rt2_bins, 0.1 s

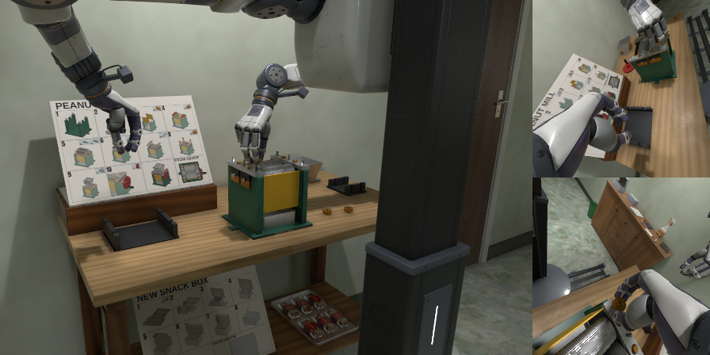R 353 67 997, 0 1 -100, -50 87 0, 20, tips 15 29 124, 24 64 125, 6 65 125, -10 43 56, -22 42 51. L 407 388 1049, 0 0 -100, -57 82 0, 17, tips 15 -31 124, 24 -63 126, 7 -63 125, -10 -40 66, -21 -39 60. Base. Camera -586 644 1261, 81 -52 -28, -54 -84 1

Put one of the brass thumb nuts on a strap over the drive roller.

0 128 128 128 128 128 128 241 128 128 128 128 128 128 128 128 128 128 128 128 128 128 128 128 128 128 128 128 128 211 128 128 128 128 128 128 128 128 128 128 128 128 128 128 128 128 128 128
